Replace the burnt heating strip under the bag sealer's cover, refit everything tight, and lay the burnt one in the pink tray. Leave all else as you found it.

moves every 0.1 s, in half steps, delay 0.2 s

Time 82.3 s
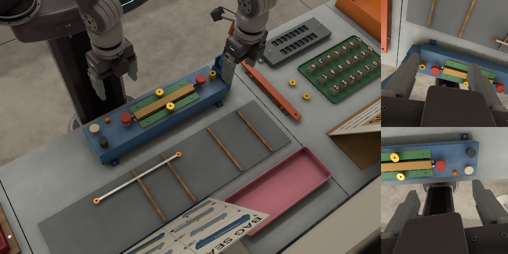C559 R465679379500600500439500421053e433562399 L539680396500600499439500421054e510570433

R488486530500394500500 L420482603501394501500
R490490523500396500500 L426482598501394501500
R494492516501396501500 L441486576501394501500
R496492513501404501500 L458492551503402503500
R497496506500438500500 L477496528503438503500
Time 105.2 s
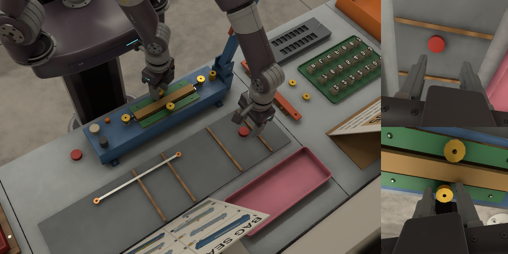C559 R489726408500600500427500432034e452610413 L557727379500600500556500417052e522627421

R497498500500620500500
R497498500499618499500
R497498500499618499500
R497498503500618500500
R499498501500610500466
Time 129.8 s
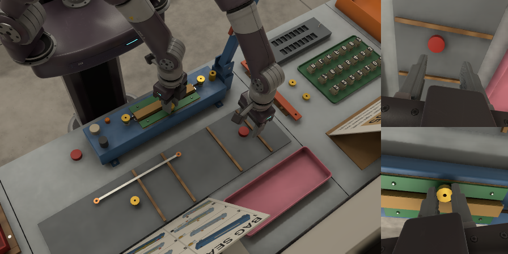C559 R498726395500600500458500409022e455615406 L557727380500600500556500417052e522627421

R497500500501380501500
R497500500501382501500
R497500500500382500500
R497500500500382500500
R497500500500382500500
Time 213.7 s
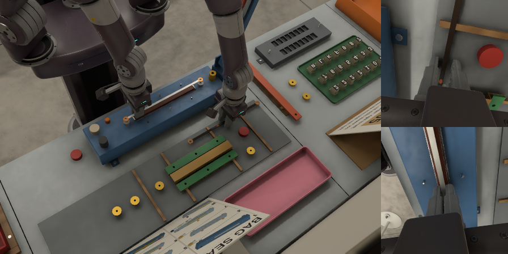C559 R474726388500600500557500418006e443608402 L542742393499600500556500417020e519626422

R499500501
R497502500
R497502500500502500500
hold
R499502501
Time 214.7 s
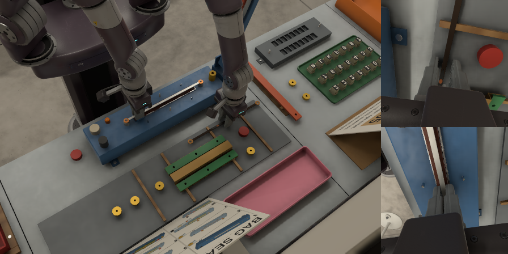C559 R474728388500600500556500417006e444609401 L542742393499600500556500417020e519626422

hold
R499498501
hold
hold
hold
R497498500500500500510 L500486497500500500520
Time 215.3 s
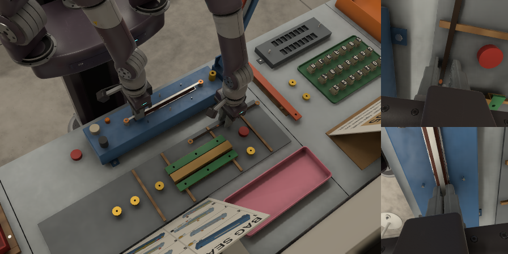C559 R474728388500600500556500417006e444609401 L542742393499600500556500417020e519626422

R497496500500500500509 L503474494
R497482500 L507462487
R500464494 L513454480
R511456467 L521456468
R524458433500500500525 L528466455
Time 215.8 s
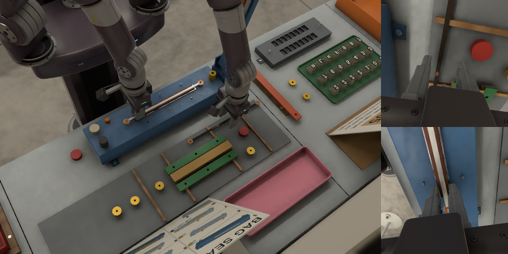C559 R474724388500600500556500417015e442607402 L544735390499600500556500417040e517623424

R533482405 L535480445
R540506390 L538490445
R542522384 L536496446
R541528385 L535498448
R538538388 L529502454
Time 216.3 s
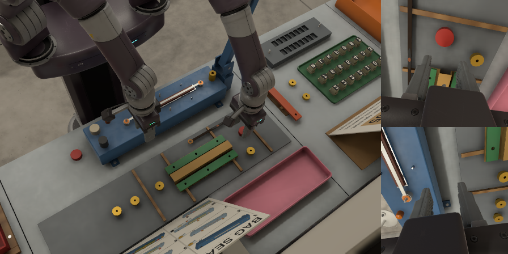C559 R483721363500600501556501417040e445612389 L553730376499600501556501417040e521629419

R536544397 L523508464
R527542421 L516510474
R518536446 L511508483
R508520474 L504502493
R503506494 L500500500
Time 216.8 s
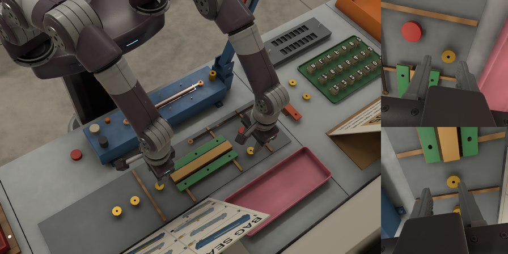C559 R491731338499600501556501417040e452629374 L559732367499600500556501417040e523638414

hold
hold
R500518500500490500500 L500518500500512497500
R500538500500480500500 L500536500500522497500
R499542499500482500500 L500540500500518500500
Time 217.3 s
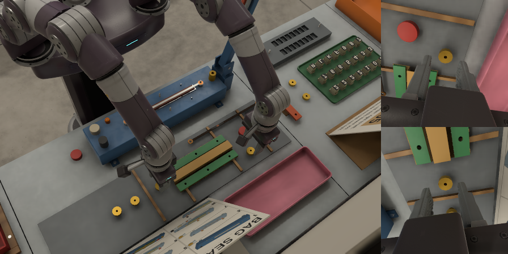C559 R492734337500600500559500419040e452632373 L559734366500600500553500415040e524640413

R500534500499490499500 L500534500500510500500
R499520501 L499522501
R497510503500500500460 L497508503499502499460
hold
L499498501
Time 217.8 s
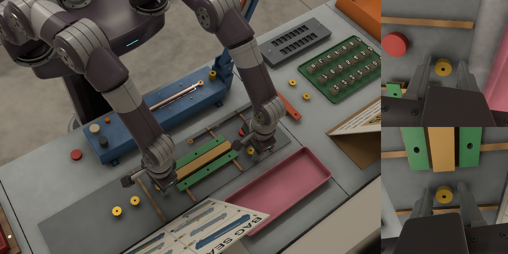C559 R492742337500600500565500424034e454637372 L559742366500600500545500411025e525645412

hold
hold
hold
R499484501 L499484501
R499468501500496500500 L499466501500496500500
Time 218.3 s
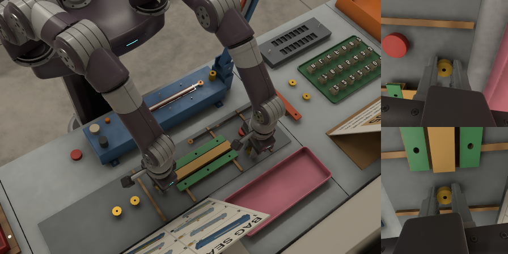C559 R492742337500600500565500424022e454637371 L560742366500600500545500410023e525645412

R496444502500480500500 L497434503500476500500
R496424504501464499500 L493410507500456500500
R488412519501456499500 L477404528500446500500
R477414536500454500500 L457416555501444501500
R463436561500454500500 L442442580501444501500
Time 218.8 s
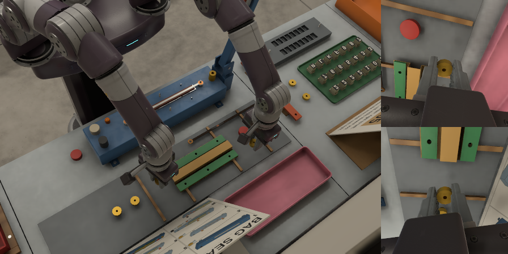C559 R491727339501600500581499441022e450626375 L558725369501600499567499426023e521631417

R451462580501454501500 L430470596503444500500
R445482588501454501500 L426488600503444500500
R445490591501454501500 L425492602501444501500
R445492591501454501500 L425492602501444501500
R444492590501454501500 L425490602501444501500
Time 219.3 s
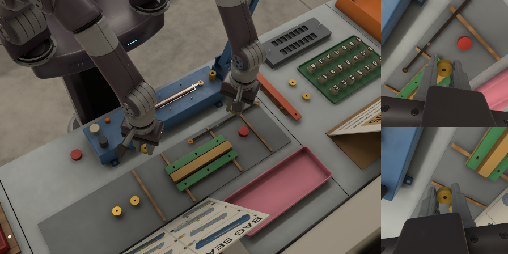C559 R479717359501600500598499481022e441609389 L541717393501600499595499470023e510610432

R447492587501454501500 L426492600501444501500
R449494581501454501500 L430494593501444501500
R463502561501454501500 L445502571504444501500
R476510538501456501500 L464508548504448501500
R489508517501474501500 L484506523501468501500
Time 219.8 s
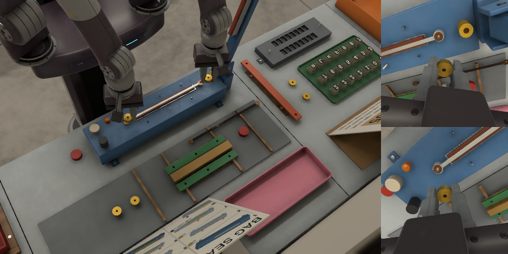C559 R467715381500600499597500524022e433601401 L523716418501600500598499521023e500600446

L495502509
hold
hold
R497512503 L497512500
R497524503 L497526500
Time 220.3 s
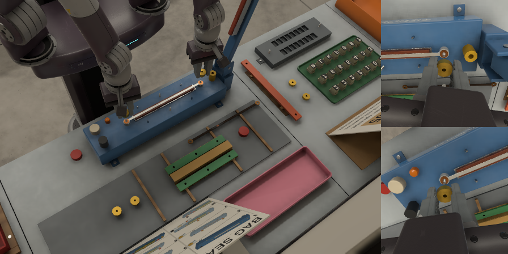C559 R466717383500600500594500535022e433601401 L521717421500600500594500535023e499599447

R499524501 L497528500
R499518501 L499520501
R499512501500500497500 L499512501
R499510501 L499510501
R496510502 L497508500
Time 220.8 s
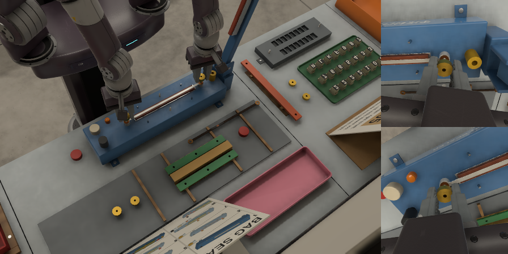C559 R466722383500600500594500535022e436604399 L521723421500600500594500535023e502603444

R497508500 L499508501
L499504501
hold
hold
R499504501500548500500 L499502501500548500500
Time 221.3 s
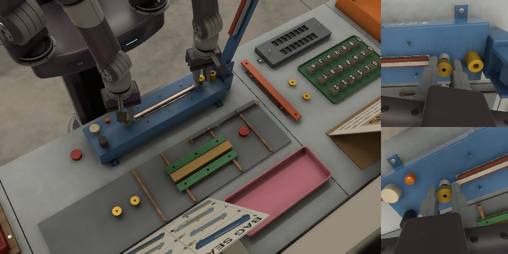C559 R466724383501600500594499535022e437605399 L521724421500600500594500535023e503604443

R499504501500598500500 L499502501500598500500
R499504501500618500500 L497502500499618501500
R496504502500620500500 L497502500499620501500
R496504502500620500500 L497502500499620501500
R496504502500620500500 L497502500499620501500
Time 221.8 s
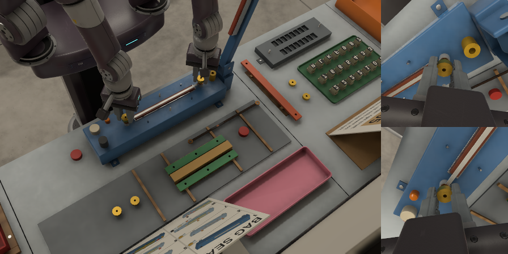C559 R466724383501600500591499458022e437605399 L521724421501600500591499458023e503604443

R496504502500620500500 L497502500499620501500
R496504502500620500500 L497502500499622501500
R494504503500620500500 L496502502500620500500
R494504503500620500500 L496502502500620500500
R494504503501620501500 L496502502500620503500
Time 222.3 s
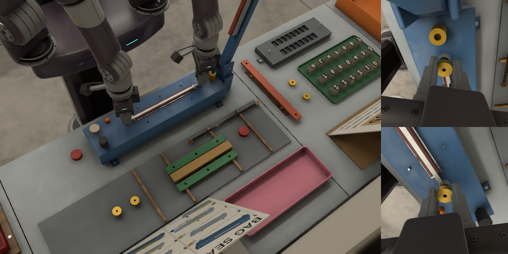C559 R466724383501600499502499400022e437605399 L521724421501600499502499400023e503604443

R494504503501620501500 L496502502500620503500
R496504504500622500500 L496502502499620501500
R496504504500622500500 L496502502500622500500
R496504504501620501500 L497502503500620500500
R496504504501620501500 L497502503500620503500
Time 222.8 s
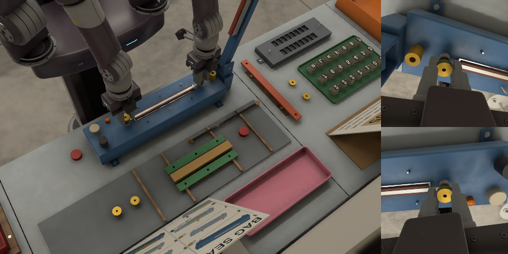C559 R466724382500600499411500454022e437605399 L521724420500600500411500454023e503604443

R496504504500620500500 L497502503500620503500
R497504506500612500500 L497502503499612501500
R497504506501570501500 L497502503499572501500
R497504506501526501500
L497502503501506501500
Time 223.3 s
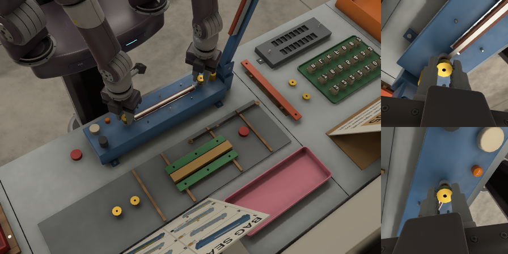C559 R466724382500600500411500546022e437605399 L521724420500600500411500546023e503604443

hold
hold
L499498501500500500500
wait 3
R499504504500450500511 L499500501500450500511
R497506503501402501500 L499502501500402500500
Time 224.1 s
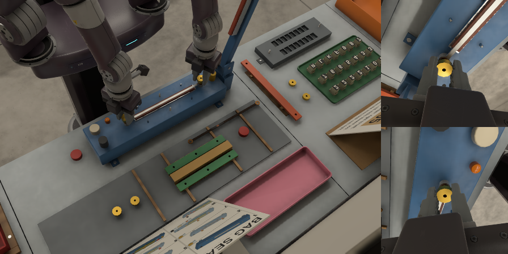C559 R465724382500600500412500548022e437605399 L521724420500600500412500548023e503604443

R499502501501384501500 L499502501500384500500
R500498500501382499500 L499502501500380500500
R499498501501380499500 L497502503500380500500
R499500501500382500500 L497500503500380500500
R500498500500382500500 L499498501500380500500
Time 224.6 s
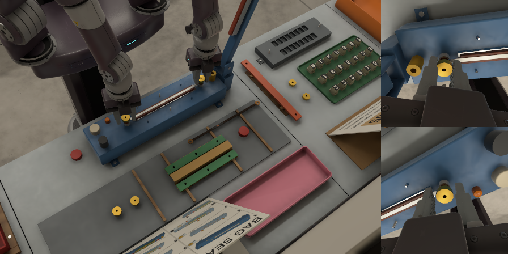C559 R465724383500600500413500450033e437606399 L521725421500600500413500451034e503604443

R499498501500382500500 L500498500501382499500
R497498500500382500500 L497498500501382499500
R497500500500380500500 L497498500500382500500
R499500501500382500500 L499498501500382500500
R499500501500382500500 L499498501500380500500
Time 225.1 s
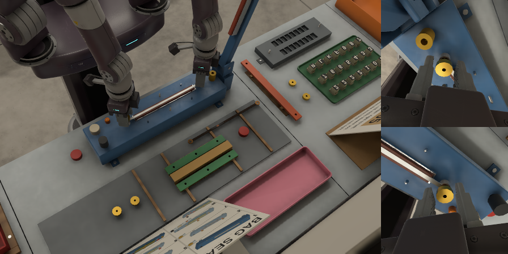C559 R465724383500600500506500400033e437606399 L521725421500600500506500400034e503604443

R499498501500382500500 L499498501501382499500
R499498501500380500500 L499498501501380499500
R499498501500380500500 L497498500500382497500
R499498501501380499500 L499498501500382497500
R497498500501382499500 L499498501500382500500
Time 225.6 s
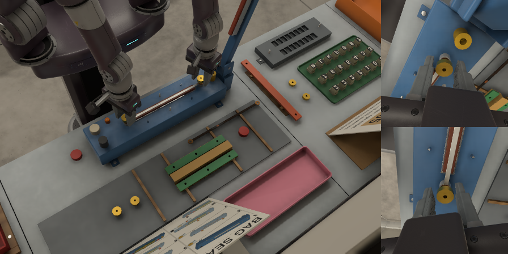C559 R466724383500600500592500462033e438606399 L521724421500600500592500462034e503604442

R499500499500392500466 L499498501500390500466
R500500500500432500500 L499498501501430499500
R499498501500476500500
hold
R497498503499508499500 L497498500500508500500
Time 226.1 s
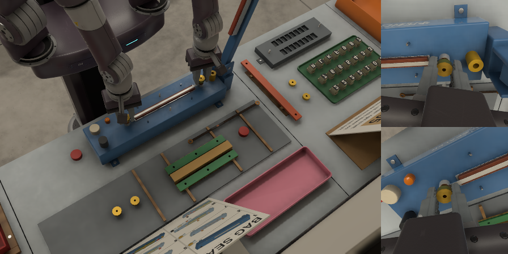C559 R466725382500600500594500535022e438606398 L521724421500600500594500535023e503604443

R497498503499550499500 L497498500500550500500
R497498503500594500500 L497498500499594499500
R497498503500614500500 L497500500499616501500
R499498501500620500500 L497500500499620501500
R499498501500620500500 L497498500499620501500
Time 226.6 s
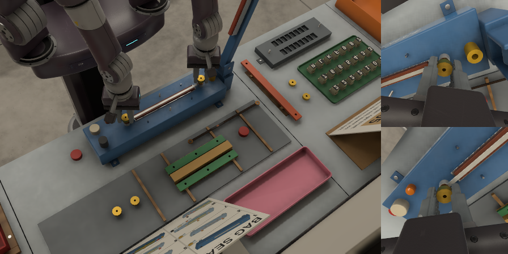C559 R466725382500600500598500479022e437606399 L521724421500600500598500479023e503604442

R499498501500620500500 L497498500499620501500
R499498501500620500500 L497498500499620501500
R499498501499618499500 L497498500500618503500
R499498501500620500500 L497498500500620503500
R499498501500620500500 L497498500500618503500
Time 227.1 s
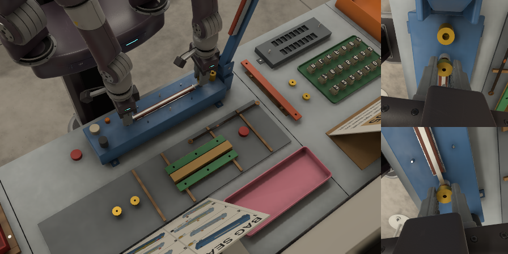C559 R465725383500600500524500403022e437606398 L521724421501600500524500403023e503604442

R499498501499618501500 L497498500499618501500
R499498501499618501500 L497498500499618501500
R500498500499620501500 L497500500500620500500
R500498500497618500500 L497500500499618501500
R499498499497618500500 L497500500500620503500
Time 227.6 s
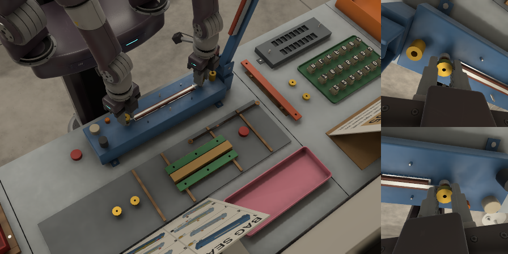C559 R466725383500600500423500436022e438606398 L521724420500600500423500436023e503604442

R497498500500618500500 L497498503499618501500
R497498500500620500500 L499498501499618501500
R497498500499610501500 L499498501500610500500
R497498500499570501500 L499498501500570500500
L499498501501526501500
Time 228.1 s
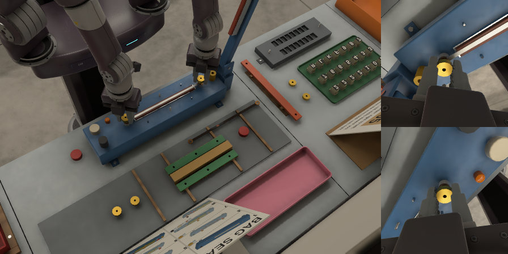C559 R466725383500600500408500538022e438606398 L521725420500600500407500538023e503604442

hold
hold
R497498500500450500511 L499498501500450500511
R497498500500400500500 L499498501500402500500
R497498500500382500500 L499498501501384501500
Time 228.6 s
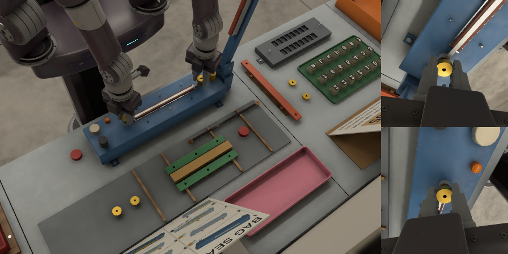C559 R466725383500600501407500536024e438606398 L521725420500600500406500535023e503604443

R497500500500382500500 L499500501501382501500
R497500500500382500500 L497500500501380499500
R499498501500382500500 L497498500501380499500
R499498501500382500500 L499498501501382499500
R499498501500382500500 L499498501500382500500
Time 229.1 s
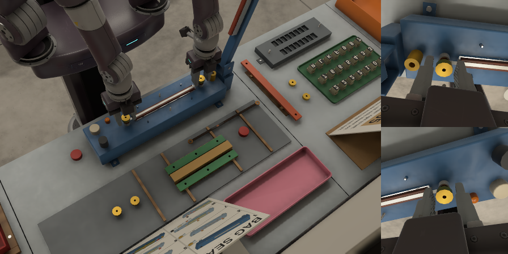C559 R466725383500600500426500432033e438606398 L521725420500600500427500432034e503604442

R499500501500380500500 L499498501499382499500
R499500501500380500500 L499498501501380499500
R499498501500382500500 L497498500501382499500
R497498500500382500500 L497498500500382500500
R497498500500382500500 L499498501500382500500
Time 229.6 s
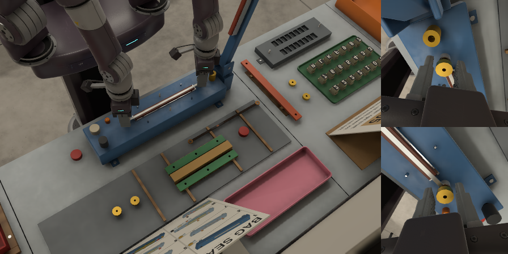C559 R466725383500600500528500404033e438606399 L521725420500600500528500404034e503604442

R499498501501382499500 L499498501501382499500
R499498501501382499500 L499498501501382499500
R499498501500382500500 L497498503500382497500
R499498501500382500500 L499498501500382497500
R499498501500388500466 L497498500500388500466
